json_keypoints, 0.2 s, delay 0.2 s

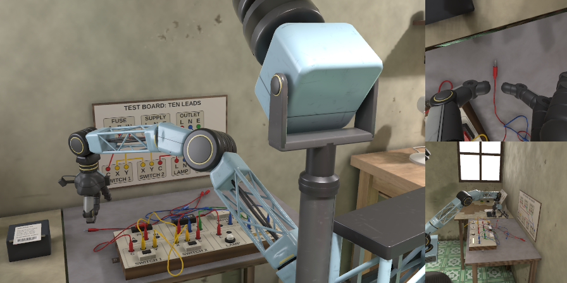R 865 296 876, 6 -3 -100, 88 -48 7, 20, tips 0 -23 158, 30 125 157, 0 20 160, -30 122 159. Camera -469 645 1519, 82 -51 -27, -53 -85 0
{"arm": {"points": [858.7, 300.2, 995.6, 848.0, 305.6, 874.5, 882.8, 286.8, 877.1], "thumb": [0.0, -22.9, 158.0], "index": [30.3, 124.7, 156.9], "middle": [0.0, 20.1, 160.1], "ring": [-30.3, 122.1, 159.4]}}

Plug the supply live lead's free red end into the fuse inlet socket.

{"arm": {"points": [858.7, 298.8, 975.5, 848.5, 304.8, 854.4, 883.6, 285.9, 857.1], "thumb": [0.0, -23.2, 158.0], "index": [30.3, 124.9, 157.3], "middle": [0.0, 20.5, 159.9], "ring": [-30.3, 125.3, 156.2]}}
